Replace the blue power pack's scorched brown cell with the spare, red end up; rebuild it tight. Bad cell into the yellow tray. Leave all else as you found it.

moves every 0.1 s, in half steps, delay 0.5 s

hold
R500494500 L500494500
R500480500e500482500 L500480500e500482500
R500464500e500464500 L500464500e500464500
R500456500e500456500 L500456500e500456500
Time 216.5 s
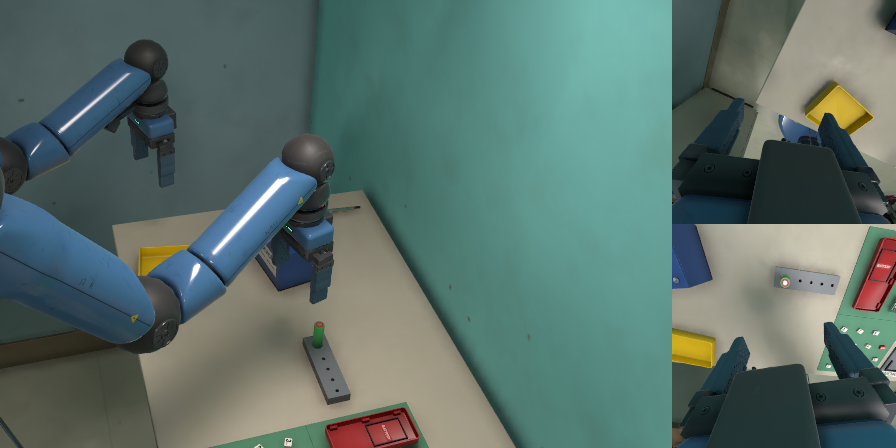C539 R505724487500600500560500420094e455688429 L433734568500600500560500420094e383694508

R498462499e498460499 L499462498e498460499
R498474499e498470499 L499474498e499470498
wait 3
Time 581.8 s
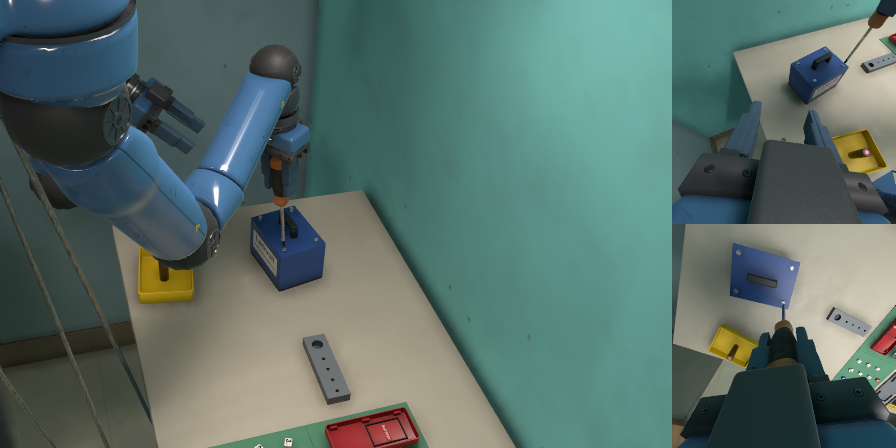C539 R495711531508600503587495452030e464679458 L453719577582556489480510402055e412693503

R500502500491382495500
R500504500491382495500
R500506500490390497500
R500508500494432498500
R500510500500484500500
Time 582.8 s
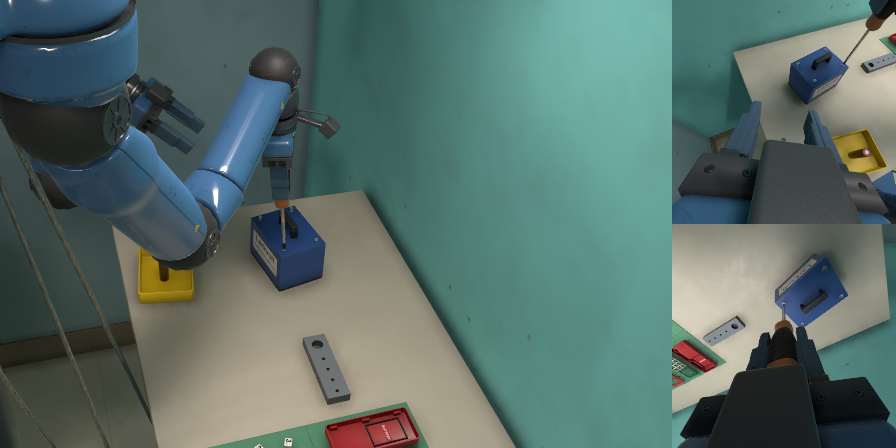C539 R495713531508600503499497600030e464679458 L453719577582556489481510402055e412693503

R498502499507614504500
R499502498510614503500
R499502498510614503500
R499502498509614505500
R499502498509614505500
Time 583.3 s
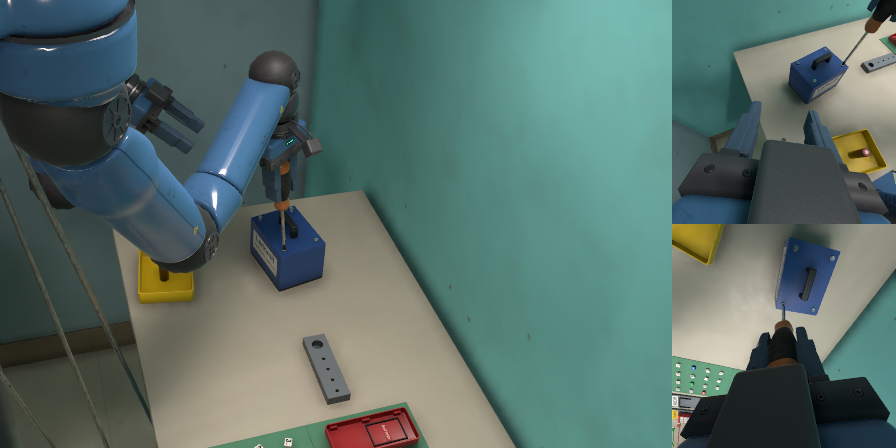C539 R495713531508600504568492573030e464679457 L452719576582556489481510402055e412693503

R498502499509614505500
R498502499509614505500
R498502499509614505500
R498502499509614505500
R498502499509614506500
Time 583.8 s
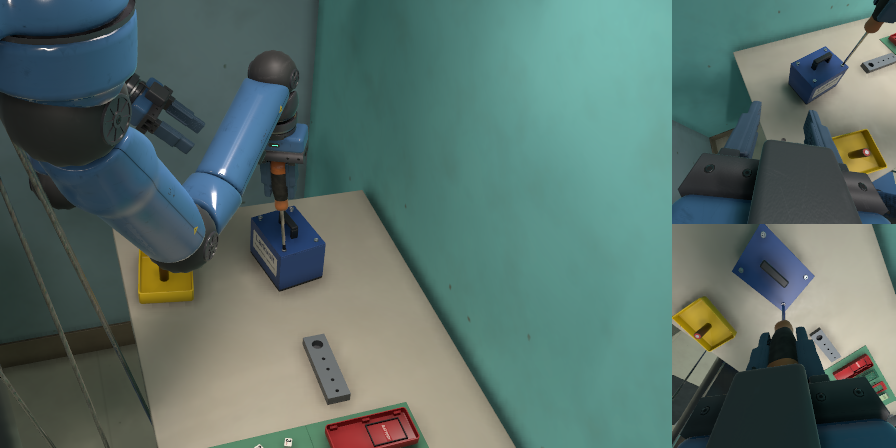C539 R495713531509600503596492473030e463679457 L453719576582556489481510402055e412693503

R500502500509614506500
R498502499509614505500
R498502499509614505500
R498502499509614505500
R500502500509614505500
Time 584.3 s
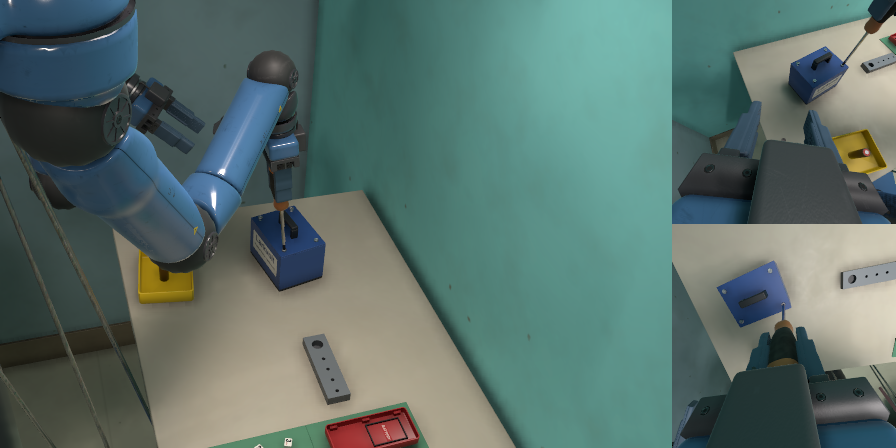C539 R495714531509600503522501402030e463679457 L453719576582556489480510402055e412693503

R500502500509614505500
R500502500509608505500
R498502499505568503500
R498502499504526501500
R498502499502506501500
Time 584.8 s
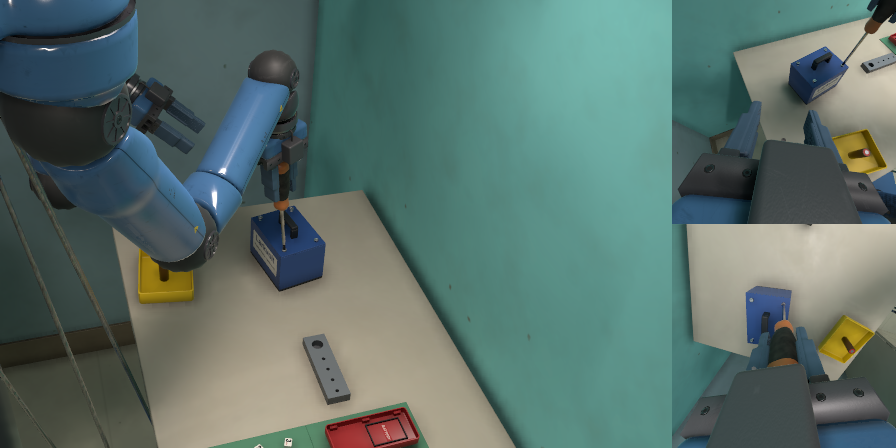C539 R495714531509600503425509435030e464679458 L453719576582556489480510402055e412693503

hold
R498502499499500502500
R498502499499492502500
R498500499498486501500
R498492499
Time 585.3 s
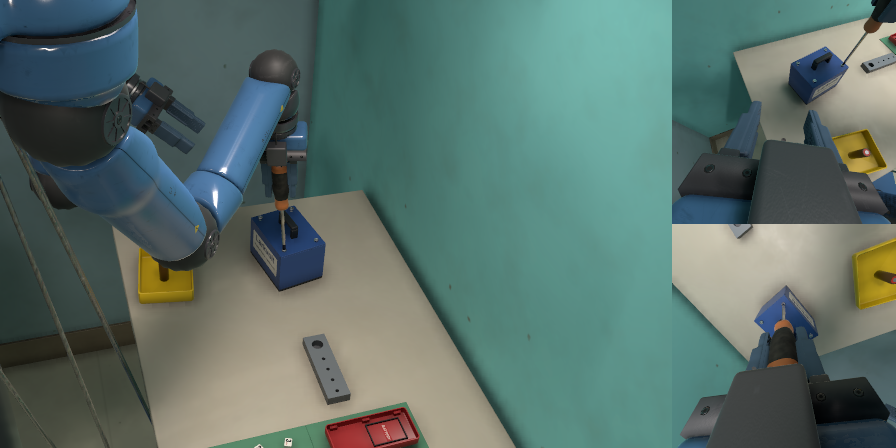C539 R495714531508600503400508502030e464679458 L453719577582556489480510402055e412693503

R498482501499488502500
R494476513496454501500
R488480528494414500500
R481490549493396502500
R474496566493394504500
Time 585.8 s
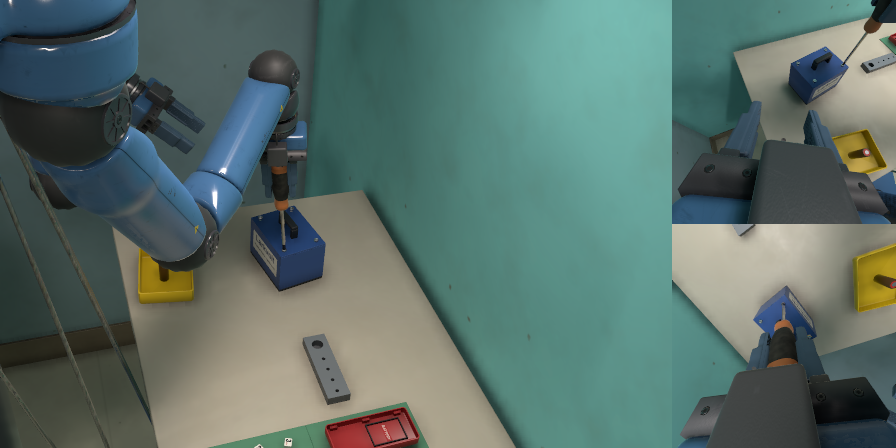C539 R495713531508600503400509496030e464679458 L453719577582556489480510402055e412693503

R470498573492394506500
R471498569494392507500
R477498554497392505500
R484498535499394504500
R493498517501394502500
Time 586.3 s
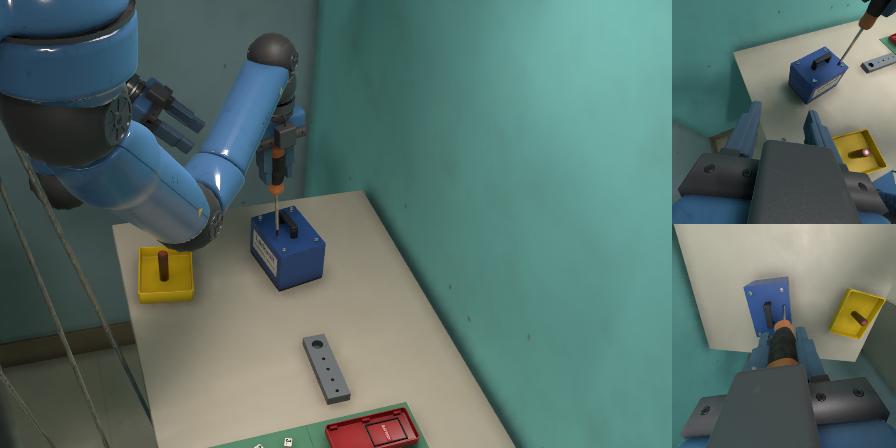C539 R492710539505600502423505437030e464675463 L453719576582556489481510402055e412693503

R499498504502392501500
R501498498500392500500
R501500498500394500500
R500500500500394500500
R498500499500392500500
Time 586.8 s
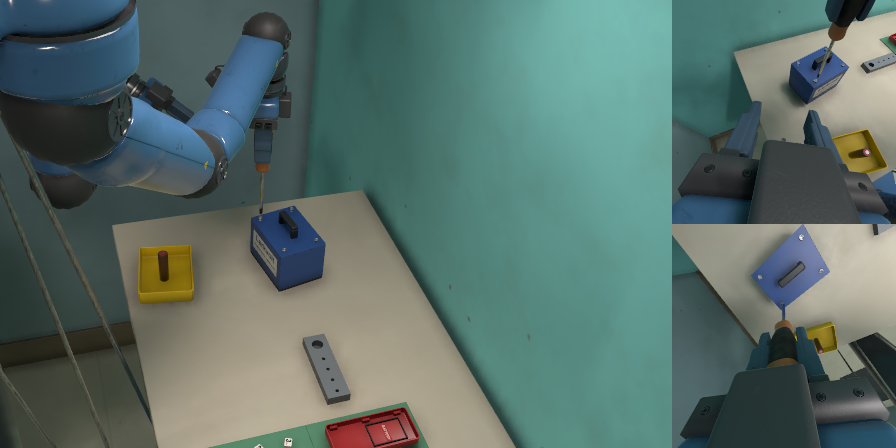C539 R485710553500600499513499401030e465663477 L453719577582556489481510402055e412693503

R498498499500392500500
R500498500500392500500
R500498500500392500500
R500498500500394500500
R500498500500394500500
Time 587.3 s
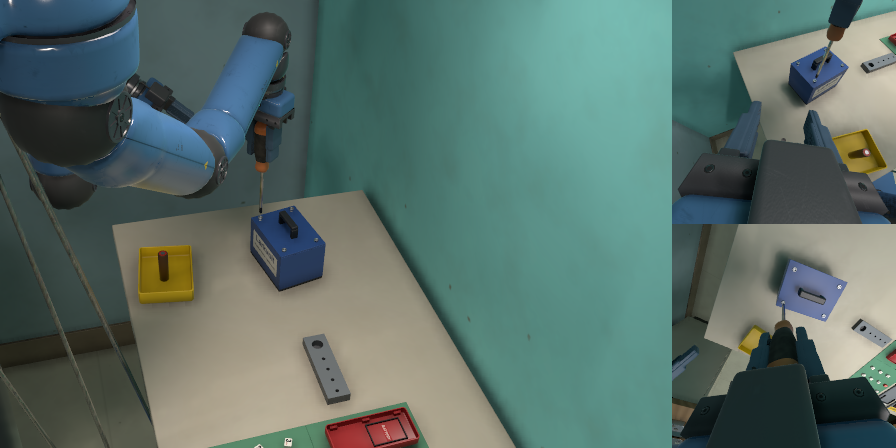C539 R485710553500600500591500459030e465663477 L453719577582556489480510402055e412693503

R500498500500392500500
R500500500500392500500
R500500500500394500500
R501502498500394500500
R501508498500400500500
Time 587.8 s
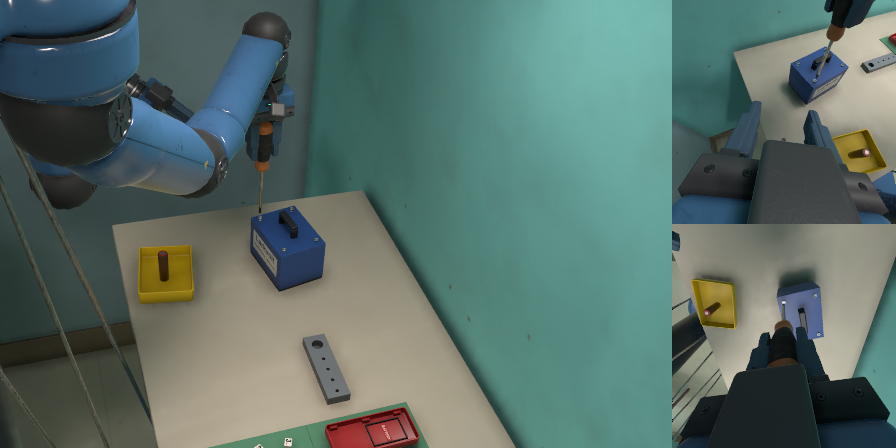C539 R485709554500600500583500556030e465663477 L453719577582556489480510402055e412693503

R498514499500436500500
R498518499500486500500
R500512500501544498500
R501504498500588500500
R501502498500606500500
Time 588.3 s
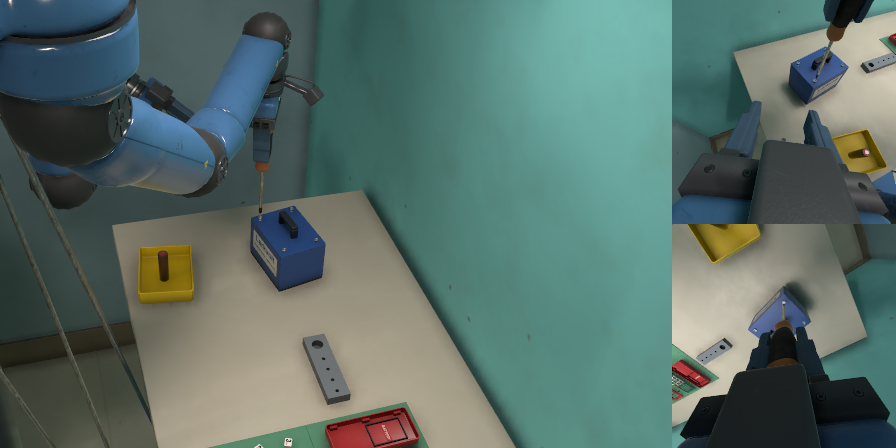C539 R485710553500600500497500600030e465663477 L453719577582556489481510402055e412693503

R501502498500610500500
R501502498500610500500
R501502498500610500500
R499502498498610499500
R499502498498612499500
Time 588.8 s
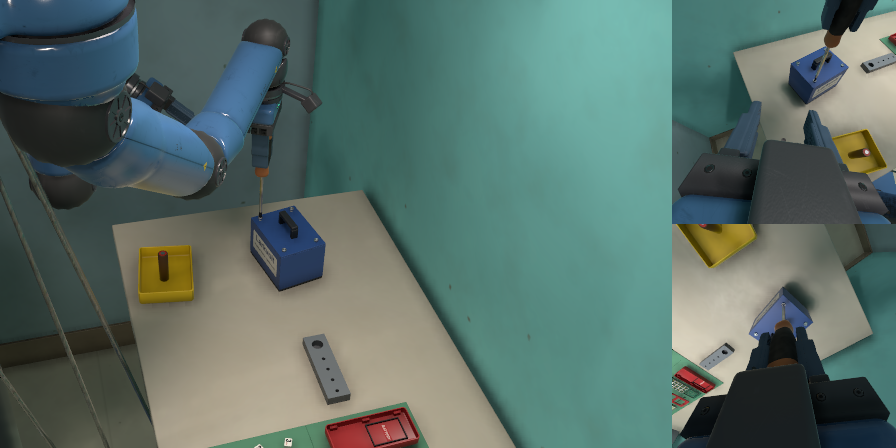C539 R485713554500600500523500597030e464663477 L452719576582556489481510402055e412693503

R499502498500610500500
R499502498499610502500
R499502498499610502500
R498502499498610501500
R498502499498610501500
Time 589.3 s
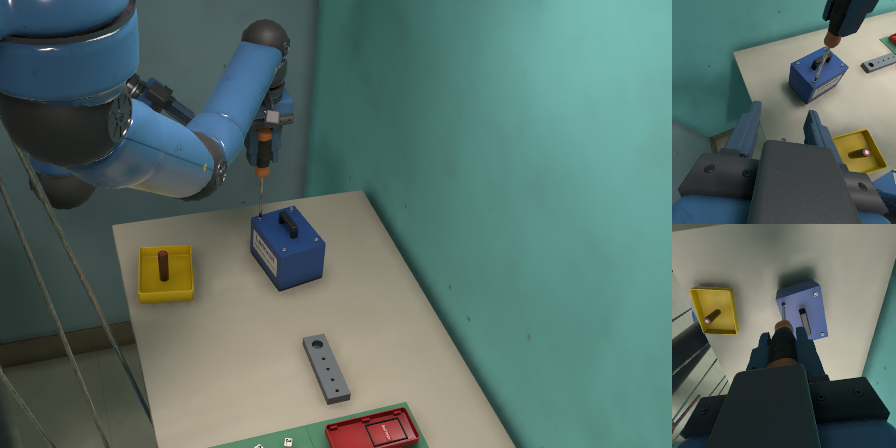C539 R485713553500600500592500539030e464664476 L453719577582556489481510402055e412693503

R498502499499610502500
R499502498500610500500
R499502498499610502500
R498502499499610502500
R498502499499610502500
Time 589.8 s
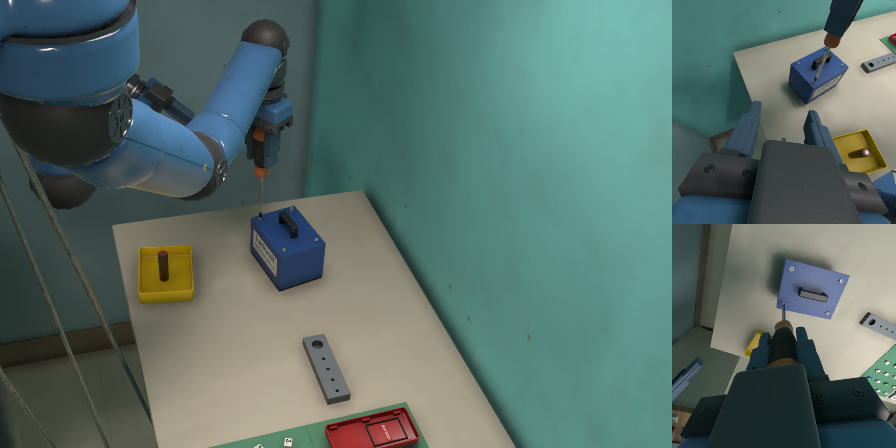C539 R485713553500600500573500432030e464664477 L453719576582556489480510402055e412693503

R498502499499610502500
R498502499499610502500
R498502499499610502500
R498502499499610502500
R498502499499610502500
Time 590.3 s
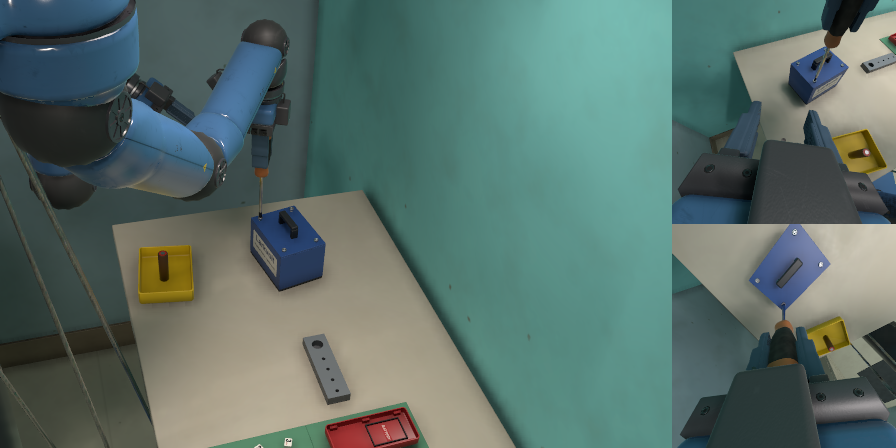C539 R485713553500600500479500402030e464664477 L453719576582556489480510402055e412693503

R500502500499602502500
R500502500499564502500
hold
R498502499500504500500
hold
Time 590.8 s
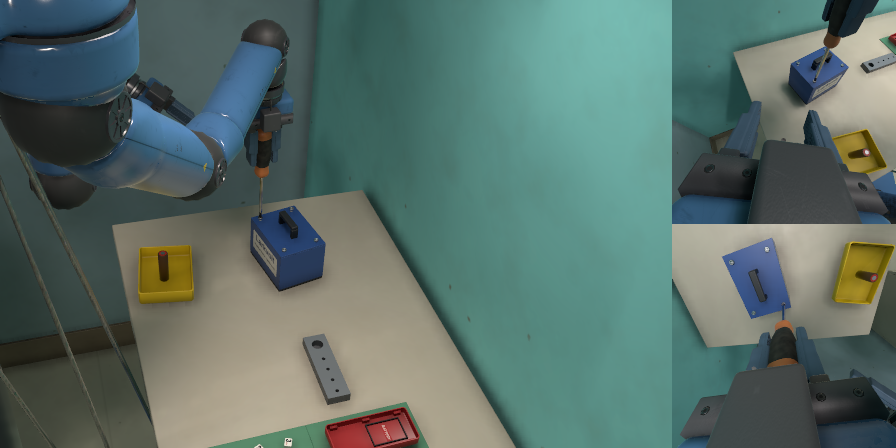C539 R485713554500600500405501469030e464663477 L453719576582556489480510402055e412693503

hold
R500490500
R500482500499490502500
R499484502499452502500
R498492499500412500500
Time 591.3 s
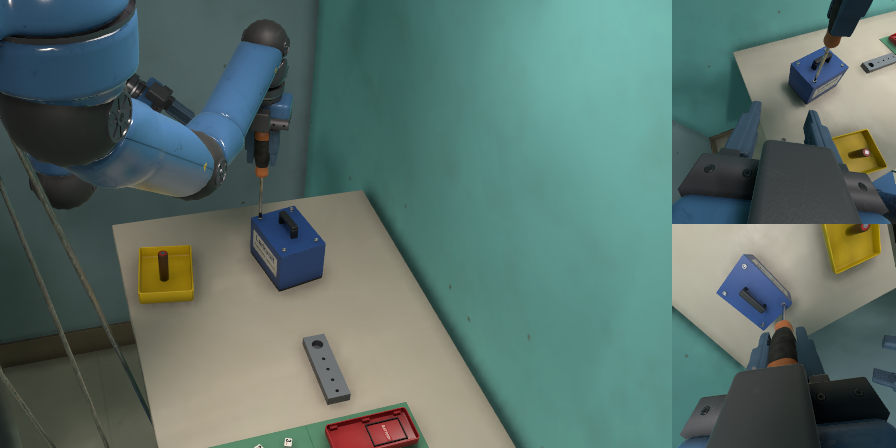C539 R485713554500600500400500508030e464663477 L453719576582556489481510402055e412693503

R498496499500394500500
R498498499500390500500
R500498500500388500500
R501500498500388500500
R501500498500390500500
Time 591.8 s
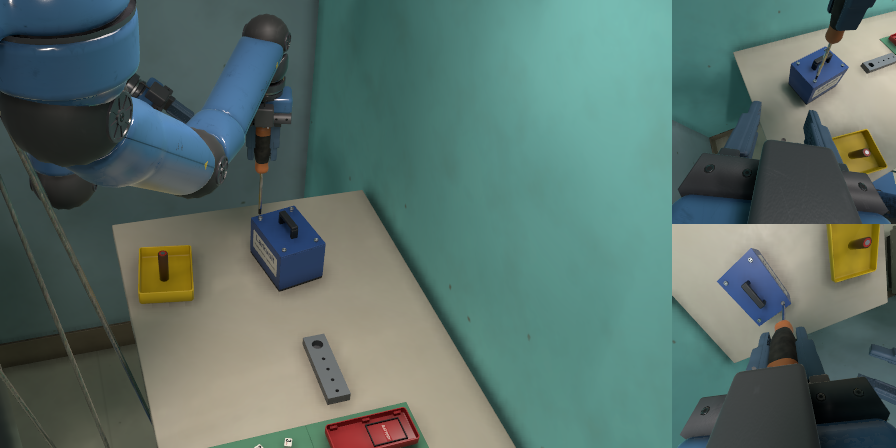C539 R485710554499600500401499483030e465663477 L453719577582556489481510402055e412693503

R500500500500390500500
R500498500500390500500
R500498500500390500500
R501500498500388500500
R501500498500388500500
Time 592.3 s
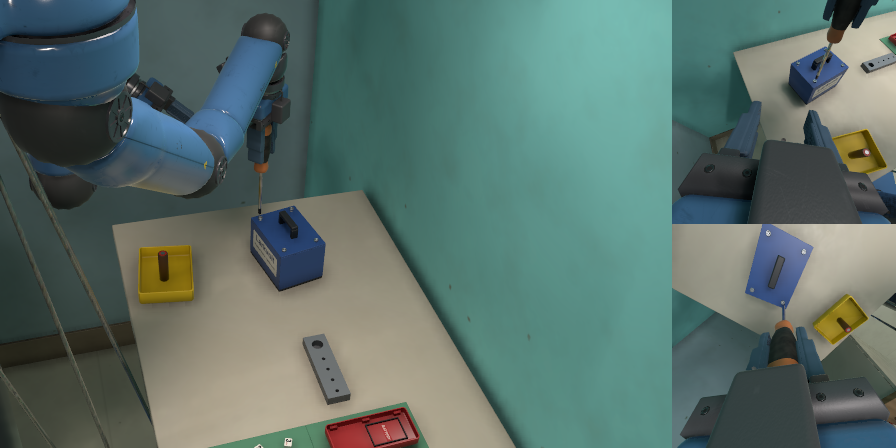C539 R485710553500600500465500406030e464663477 L453719577582556489480510402055e412693503

R501502498500390500500
R500502500500390500500
R500504500500390500500
R500504500500396500500
R500508500498436499500
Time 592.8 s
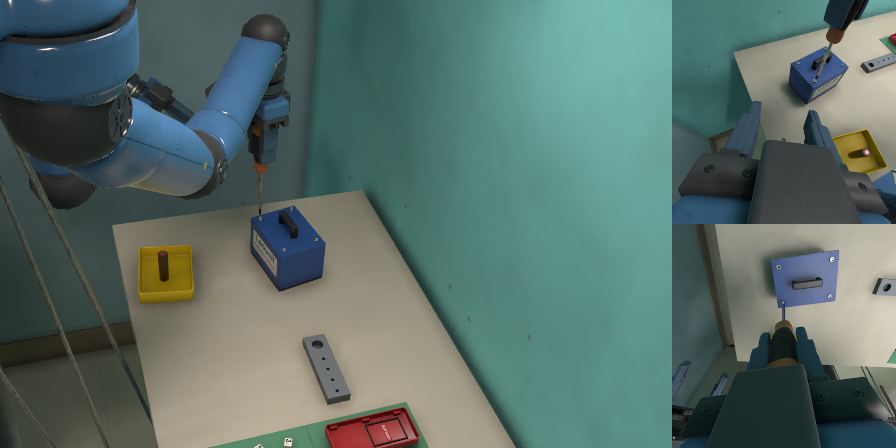C539 R485710553500600500555500416030e464663477 L453719577582556489480510402055e412693503

R500512500500486500500
R500508500500542500500
R499504498500588500500
R499502498500608500500
R499502498499610502500
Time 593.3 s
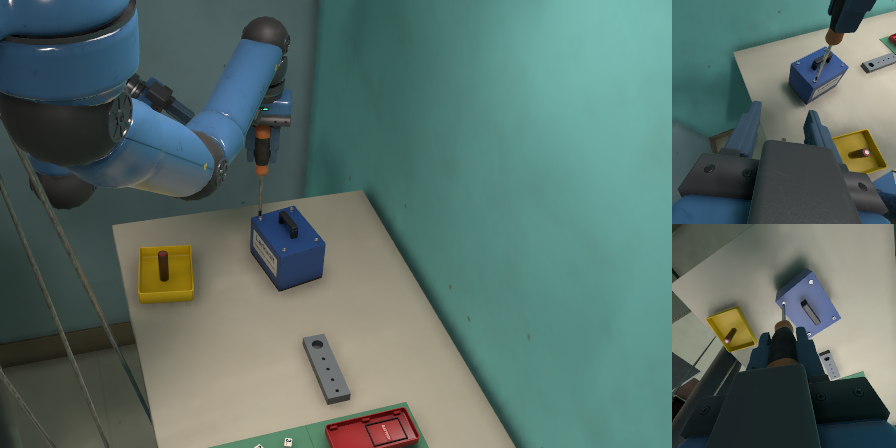C539 R485712553500600500600500510030e464663477 L453719577582556489480510402055e412693503

R498502499499610502500
R498502499498610501500
R498502499498612501500
R499502498500612500500
R499502498500610500500
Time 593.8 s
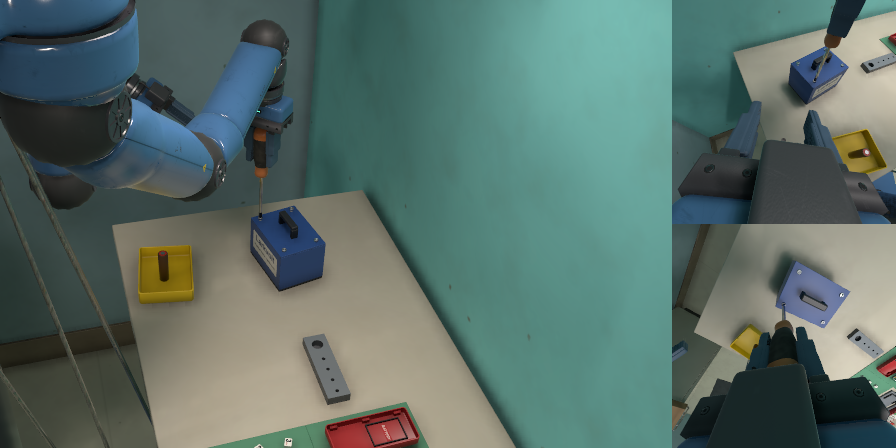C539 R485713553501600501587500450030e464664476 L453719576582556489481510402055e412693503

R498502499499610502500
R498502499499610502500
R498502499499612502500
R498502499499612502500
R498502499499610502500
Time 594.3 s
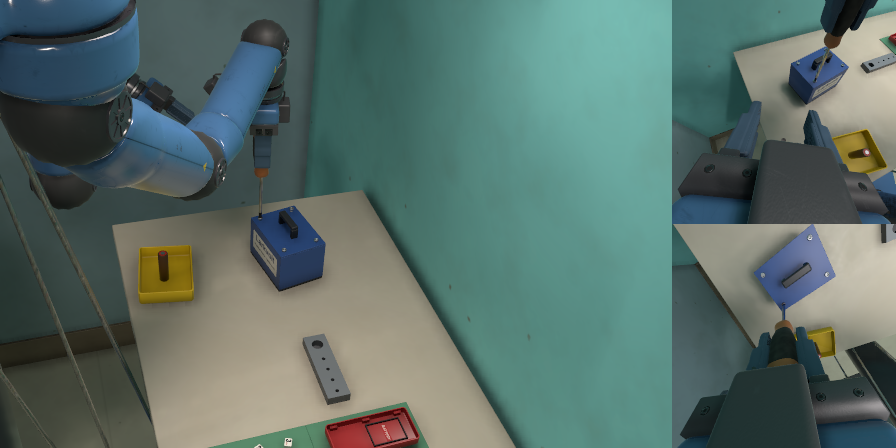C539 R485713553501600500500500400030e464663477 L453719577582556489481510402055e412693503

R498502499499610502500
R498502499499602502500
R500502500499564502500
hold
R498502499500504500500
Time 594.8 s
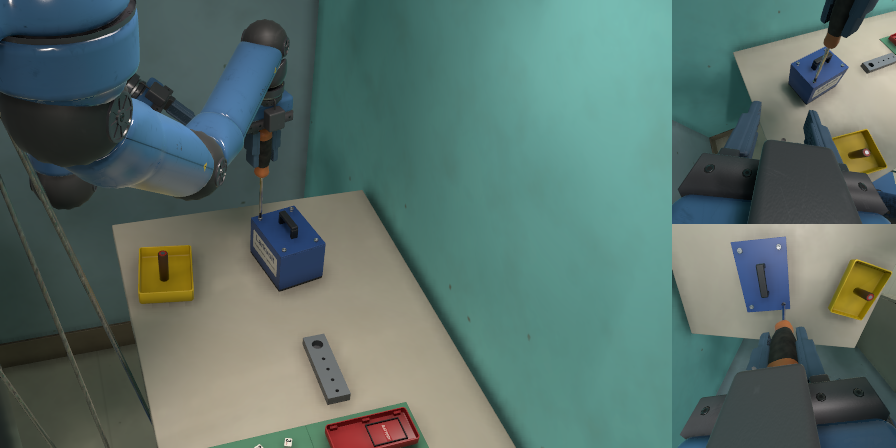C539 R485713554500600500413500450030e464663477 L453719576582556489480510402055e412693503

R498502499500500500500
R498500499
R500490500
R500482500499490502500
R500484500499450502500
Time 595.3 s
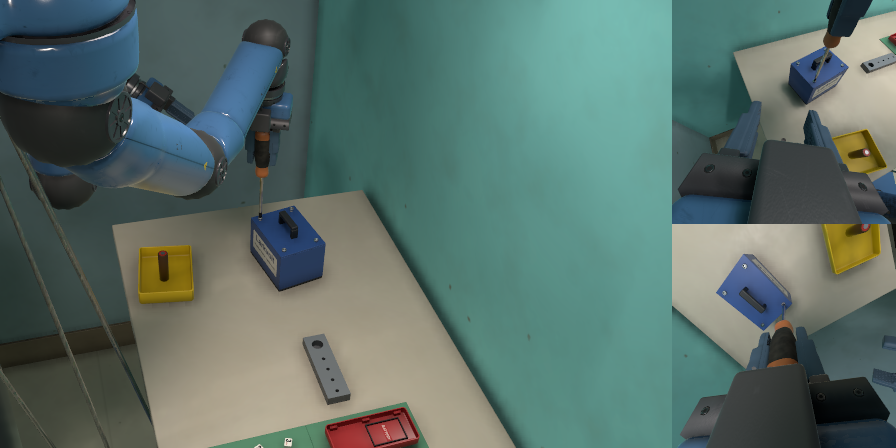C539 R485713554500600500400500507030e464663477 L453719576582556489481510402055e412693503

R498492499500406500500
R498496499500386500500
R500498500500382500500
R500500500500382500500
R500500500500382500500
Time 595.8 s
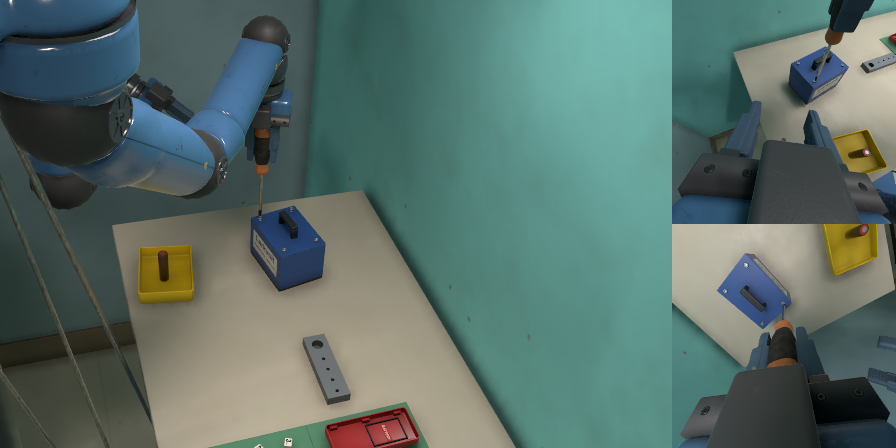C539 R485711554500600500400500500030e464663477 L453719577582556489481510402055e412693503

R501500498500382500500
R501498498500382500500
R501498498500382500500
R500498500500382500500
R500500500500382500500
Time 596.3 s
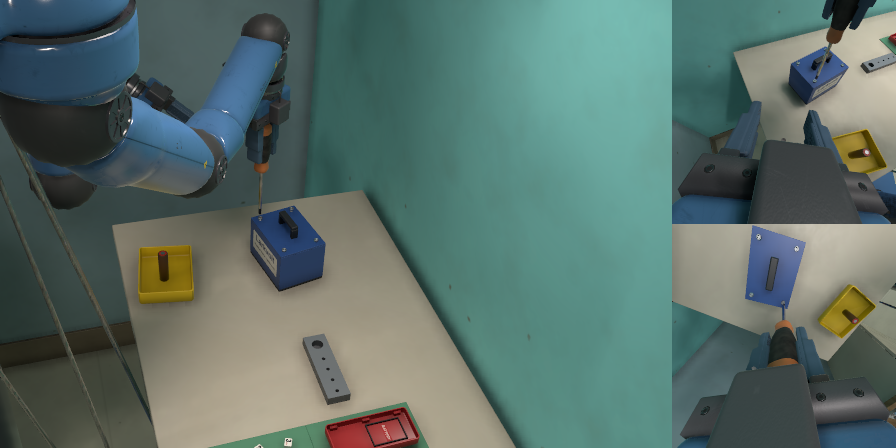C539 R485710554500600500452500412030e464663477 L453719577582556489481510402055e412693503

R500500500500382500500
R501500498498380499500
R501498498498380499500
R500498500500382500500
R500498500500382500500
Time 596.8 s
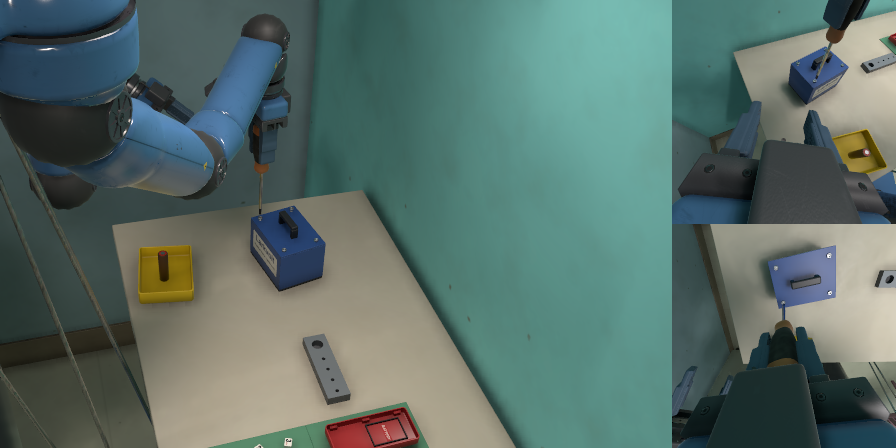C539 R485710553500600500558500418030e464663477 L453719577582556489480510402055e412693503

R500500500500382500500
R500500500500382500500
R500502500500382500500
R500502500500382500500
R500504500500382500500
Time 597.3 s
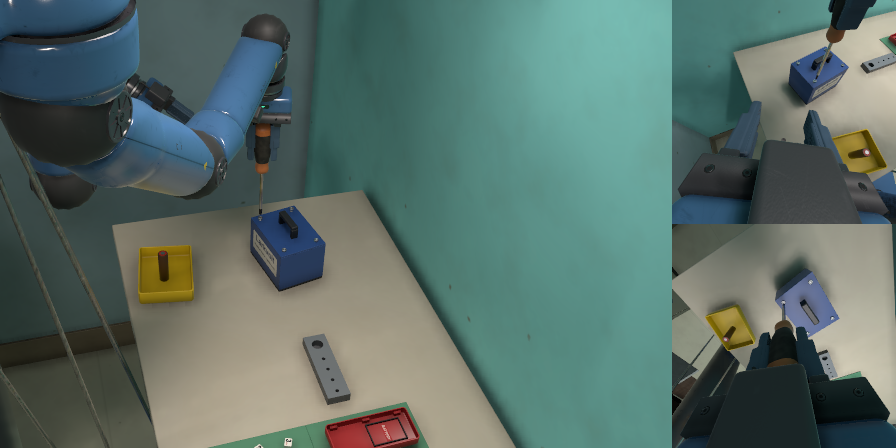C539 R485710553500600500599500517030e464663477 L453719577582556489480510402055e412693503

R500504500500390500500
R500508500500432500500
R500512500500484500500
R500508500500544500500
R498502499500594500500
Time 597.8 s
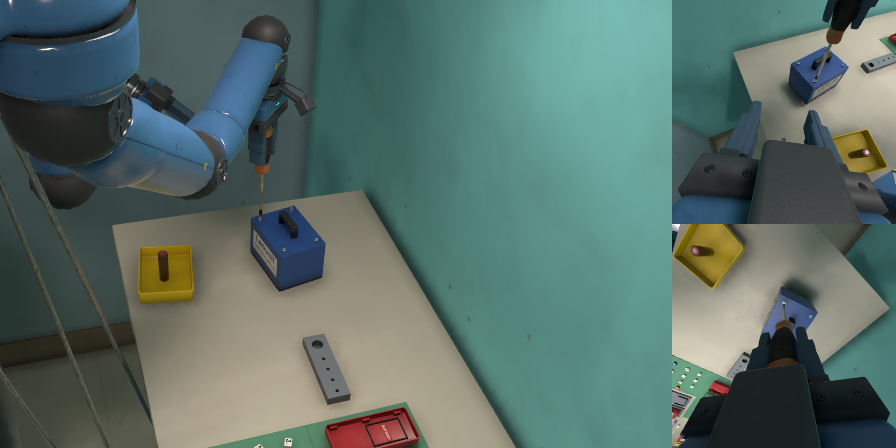C539 R485711553500600500528500596030e464663477 L453719577582556489480510402055e412693503

R498502499500616500500
R501502498500618500500
R501502498500618500500
R501502498500618500500
R499502498500618500500
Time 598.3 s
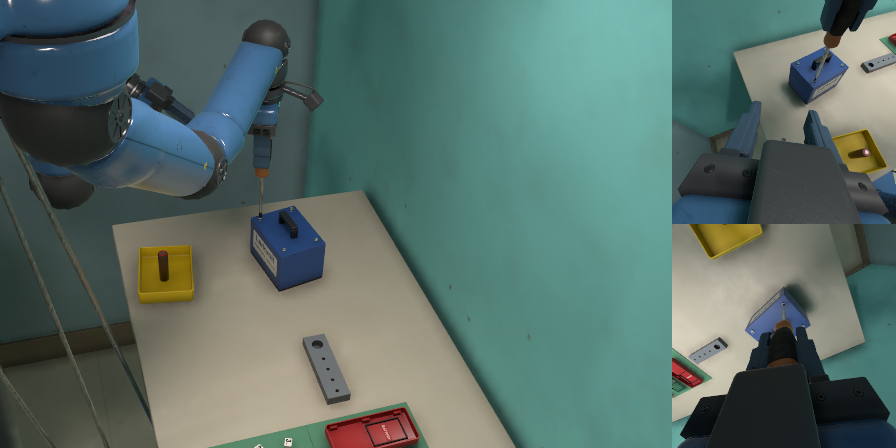C539 R485713554500600500512500599030e464663477 L453719576582556489480510402055e412693503

R498502499500618500500
R498502499500618500500
R500502500499618502500
R500502500499618502500
R498502499499618502500
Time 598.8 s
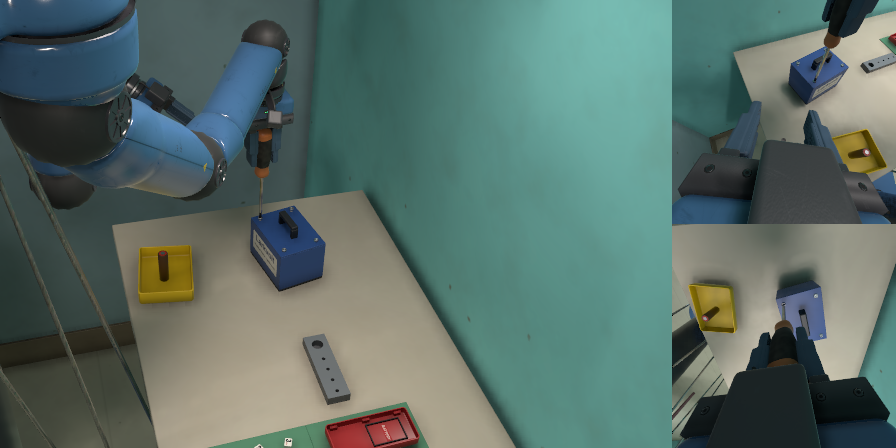C539 R485713553500600500594500533030e464664477 L453719577582556489481510402055e412693503

R498502499500618500500
R498502499500618500500
R498502499499618502500
R498502499499618502500
R498502499499618502500
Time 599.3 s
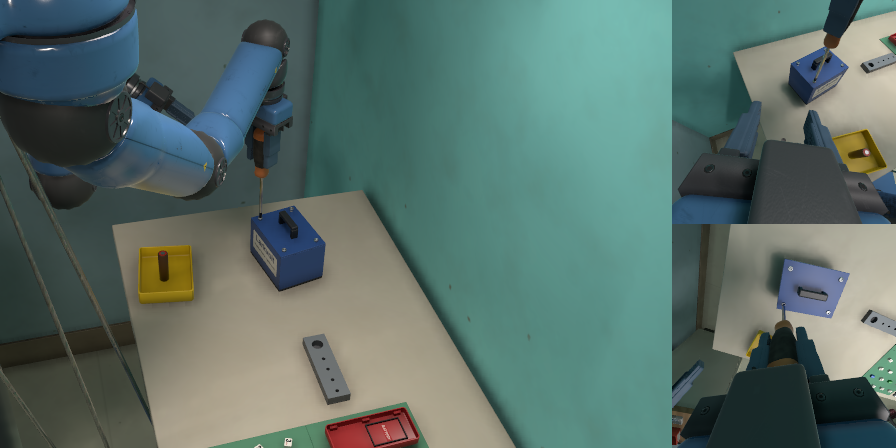C539 R485713554500600500571500430030e464663477 L453719576582556489480510402055e412693503

R498502499499620502500
R498502499499620502500
R498502499500618500500
R498502499500618500500
R500502500499610502500
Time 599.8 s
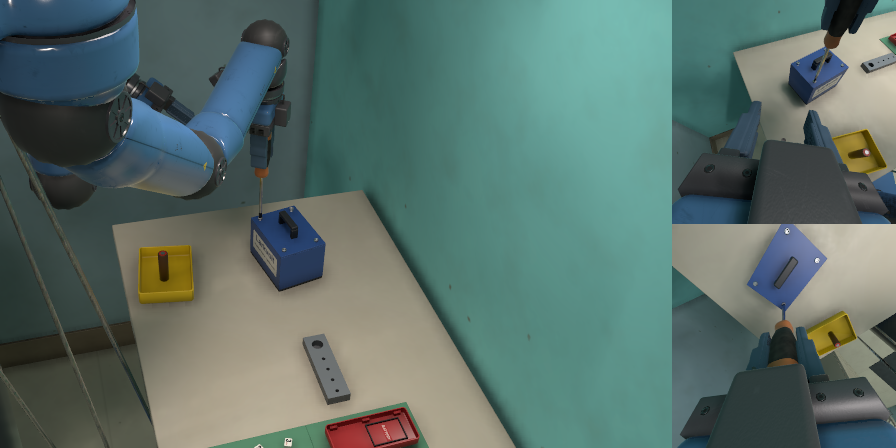C539 R485713554500600500468500405030e464663477 L453719576582556489480510402055e412693503

R500502500501568502500
R498502499500524500500
R498502499500504500500
hold
R500500500
